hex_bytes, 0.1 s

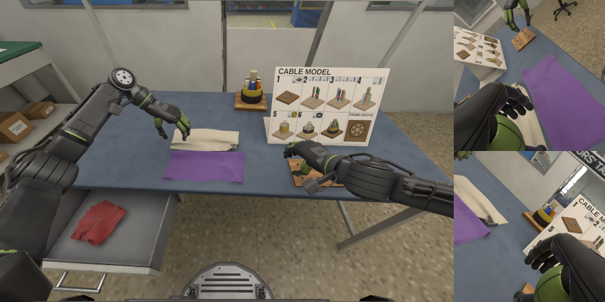R 205 419 322, -10 94 32, -28 -34 90, 43, tips 15 18 124, 21 76 125, 4 76 125, -12 76 122, -28 78 109. L -189 410 440, 4 100 -1, -100 4 7, 56, tips 15 -11 125, 21 -82 126, 4 -82 125, -13 -83 121, -27 -84 110. Base. Head 0 48. Camera 1318, 0 74 67, 100 0 0

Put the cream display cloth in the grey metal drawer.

7FB7FE8008008008008F18008008008008008008008008008008008008008008008007FB7FF8008008006BE80080080080080080080080080080080080080080080083C6FE809800800
